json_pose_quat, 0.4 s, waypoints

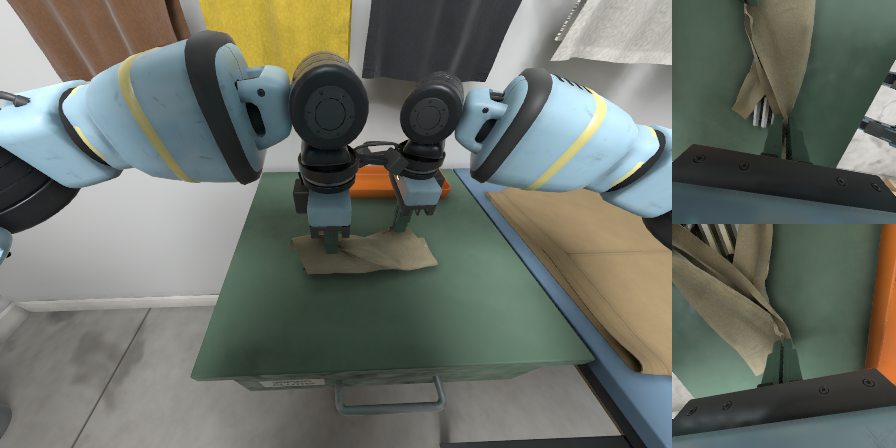R 547 -123 847, 0 0 -100, 100 3 0, 2. L 475 7 876, 0 -1 -100, -100 -1 0, 7. Base. Head 0 45. Camera 242 0 1152, 71 0 -71, 0 -100 0
{"right": {"position": [0.547, -0.123, 0.847], "rotation": [0.002, 0.696, 0.718, 0.000], "gripper": 0.002}, "left": {"position": [0.475, 0.007, 0.876], "rotation": [0.003, 0.712, -0.702, 0.003], "gripper": 0.007}, "base": [0.000, 0.000, 0.000], "head": [-0.002, 0.785]}

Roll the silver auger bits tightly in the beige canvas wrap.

{"right": {"position": [0.519, -0.136, 0.882], "rotation": [0.005, 0.697, 0.718, -0.003], "gripper": 0.000}, "left": {"position": [0.467, 0.004, 0.882]}, "head": [-0.003, 0.783]}
